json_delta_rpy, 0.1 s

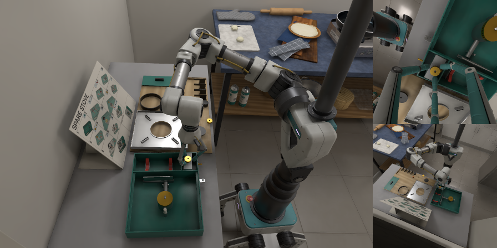R 470 -30 85, 0 0 -100, 99 -14 0, 34, tips 0 -23 199, 20 11 199, -20 12 200. Base. Camera 563 550 963, -9 -66 -75, -100 9 4

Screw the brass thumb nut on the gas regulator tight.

{"arm": {"rotation": {"roll": 0.4, "pitch": 0.2, "yaw": 12.7}, "grip": 0.17, "thumb": {"thumb_x": 0.0, "thumb_y": 2.1, "thumb_z": 0.0}, "index": {"index_x": -3.1, "index_y": -1.0, "index_z": 0.0}, "middle": {"middle_x": 3.1, "middle_y": -2.1, "middle_z": 0.0}}}
